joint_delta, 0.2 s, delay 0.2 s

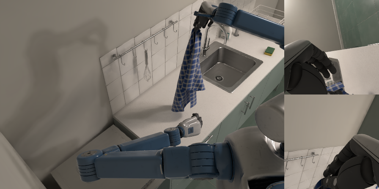R joints 104 8 -70 89 46 -90 86, 803 179 735, 39 27 -88, 92 -14 36, 0, tips 21 53 178, 30 71 178, 6 69 177, -18 70 173, -39 73 155. L joints 20 74 -59 139 -2 -28 -8, 552 222 206, 83 5 -56, -5 100 1, 45, tips 22 -33 176, 30 -100 178, 6 -100 178, -18 -100 173, -39 -103 155. Torso joints 623. Camera -367 419 1425, 70 5 -72, 1 -100 -6

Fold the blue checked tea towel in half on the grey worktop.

Rt502521493i499492497m501497498r500500500l500501500 L500500500500500500500499t500500500i500501500m500501500r500501500l500501500
